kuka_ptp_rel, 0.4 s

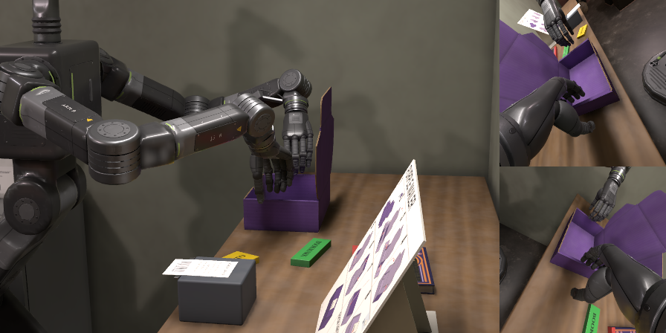R joints 71 37 -69 87 95 -64 -36, 514 -84 954, 2 5 -100, 21 98 5, 63, tips 15 10 124, 21 89 126, 4 87 126, -12 84 122, -27 84 109. L joints 55 31 -28 70 80 -96 -63, 540 232 941, 0 -1 -100, -10 99 -1, 61, tips 15 -11 124, 21 -85 125, 4 -88 127, -12 -85 122, -28 -86 109. Torso joints 318. Base. Camera 728 -1749 1398, -14 96 -22, 99 14 -2

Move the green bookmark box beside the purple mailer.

R: PTP_REL {A1 -3.82, A2 17.63, A3 5.42, A4 14.78, A5 1.29, A6 4.36, A7 7.47}
R: GRIP(60.6)
R: SET_index({index_x 0.1, index_y -5.0, index_z -0.6})
R: SET_middle({middle_x 0.0, middle_y -3.6, middle_z -0.4})
R: SET_little({little_x -1.2, little_y 2.0, little_z 0.1})
L: PTP_REL {A1 -4.26, A2 4.16, A3 3.51, A4 13.69, A5 -3.52, A6 4.60, A7 20.23}
L: GRIP(60.1)
L: SET_index({index_x 0.0, index_y 1.3, index_z 0.1})
L: SET_middle({middle_x 0.2, middle_y 1.2, middle_z -0.4})
L: SET_little({little_x 0.0, little_y -1.1, little_z 0.0})
